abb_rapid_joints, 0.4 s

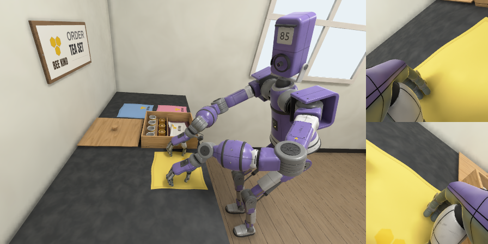R joints 86 1 -69 64 21 -73 63, 622 71 15, 0 0 -100, 100 -3 0, 51, tips 15 14 125, 21 80 126, 4 80 125, -13 79 122. L joints 96 49 -86 83 49 -47 48, 626 256 14, 0 1 -100, -100 3 0, 51, tips 15 -14 124, 21 -80 125, 4 -80 125, -13 -79 122. Torso joints 410. Base. Camera 723 815 648, -13 -86 -49, -99 10 10
T_ROB_R: MoveAbsJ [86.4,0.8,-69.5,64.1,21.2,-73.2,62.6], vmax, fine, tool0;
T_ROB_R: g_MoveTo 50.7;
T_ROB_R: Set_thumb [15.0,14.1,124.7];
T_ROB_R: Set_index [20.9,79.7,125.7];
T_ROB_R: Set_middle [3.7,80.1,125.3];
T_ROB_R: Set_ring [-12.5,79.3,121.6];
T_ROB_L: MoveAbsJ [95.7,49.2,-86.4,83.3,49.2,-46.7,47.8], vmax, fine, tool0;
T_ROB_L: g_MoveTo 50.7;
T_ROB_L: Set_thumb [14.8,-14.3,123.8];
T_ROB_L: Set_index [21.4,-79.6,125.0];
T_ROB_L: Set_middle [3.9,-80.5,124.8];
T_ROB_L: Set_ring [-12.6,-78.9,121.8];
Set_torso [409.9];
Set_base [0.0,0.0,0.0];

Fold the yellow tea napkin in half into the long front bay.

T_ROB_R: MoveAbsJ [85.6,1.4,-69.8,66.0,20.9,-74.3,63.4], vmax, fine, tool0;
T_ROB_R: g_MoveTo 27.7;
T_ROB_R: Set_thumb [15.0,28.3,124.5];
T_ROB_R: Set_index [20.9,65.5,125.6];
T_ROB_R: Set_middle [3.7,77.9,125.5];
T_ROB_R: Set_ring [-12.6,67.0,121.6];
T_ROB_L: MoveAbsJ [95.0,50.2,-86.4,85.0,48.5,-47.0,48.7], vmax, fine, tool0;
T_ROB_L: g_MoveTo 29.7;
T_ROB_L: Set_thumb [15.4,-29.0,123.1];
T_ROB_L: Set_index [21.0,-66.2,124.7];
T_ROB_L: Set_middle [3.9,-72.8,125.0];
T_ROB_L: Set_ring [-12.6,-67.6,121.8];
